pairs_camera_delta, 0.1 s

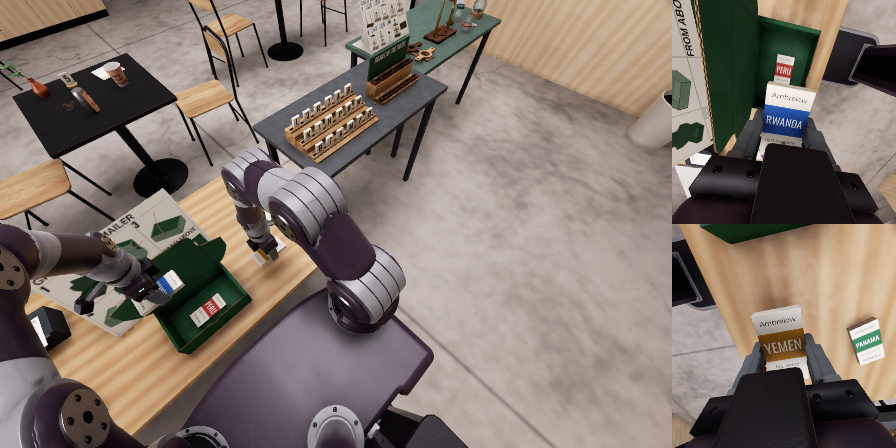R -236 94 953, 1 52 85, -71 -60 37, 54. L -447 168 685, 0 52 86, 71 60 -36, 54. Base. Camera 1751, 0 -51 -86

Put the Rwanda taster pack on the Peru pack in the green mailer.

R: position x=+0 y=+0 z=+0 grip=-9 | L: position x=+2 y=+21 z=+47 rotation rx=+0.4 ry=-0.1 rz=+0.7 grip=-9 | base forward=+0 left=+0 turn_left=+0.0
